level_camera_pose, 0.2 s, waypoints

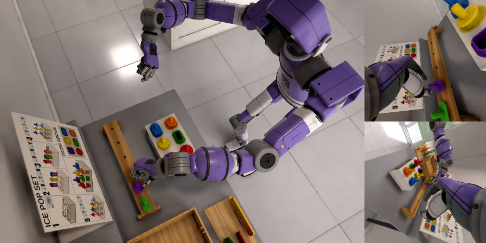R -130 991 695, -54 79 -29, 46 0 -89, 15, tips 15 26 124, 15 68 126, 6 44 74, -10 40 66. L -120 1093 295, -36 83 -43, 77 0 -63, 14, tips 15 -26 125, 15 -67 125, 7 -43 74, -10 -40 66. Base. Camera 1234, 3 90 44, 100 -3 0
R467748424446579471546500411015t500500500i500500500m500500500r500500500 L470773324464583457577500437014t500500500i500500500m500500500r500500500 B500500500

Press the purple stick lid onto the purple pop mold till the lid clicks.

Rt501500500 Lm499500500
